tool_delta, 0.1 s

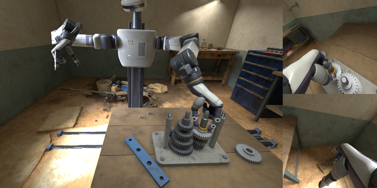R -369 162 645, 29 94 -19, -53 0 -85, 72, tips 15 -12 123, 15 106 124, 7 44 75, -10 40 66, -22 39 60. L 218 269 338, -10 97 -22, -91 0 42, 15, tips 16 -26 124, 15 -67 126, 7 -44 69, -10 -41 62, -21 -40 56. Base. Camera 386, 1 43 90, 100 -3 0

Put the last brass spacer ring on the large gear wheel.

R500500500t500500500i500500500m500500500r500500501l500500500 L500500500500500500505t500504500i500496499m500500501r500500500l500500500
